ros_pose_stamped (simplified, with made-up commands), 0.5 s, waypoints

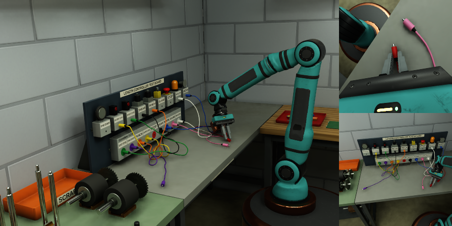R 373 105 19, -44 25 -86, 50 86 0, 13. Camera -695 1761 668, 64 -72 -25, -75 -65 -5
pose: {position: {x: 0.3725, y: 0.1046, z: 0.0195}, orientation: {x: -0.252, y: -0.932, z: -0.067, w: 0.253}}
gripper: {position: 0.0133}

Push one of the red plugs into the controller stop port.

pose: {position: {x: 0.3417, y: 0.1126, z: 0.0310}, orientation: {x: -0.256, y: -0.931, z: -0.068, w: 0.252}}
gripper: {position: 0.0003}
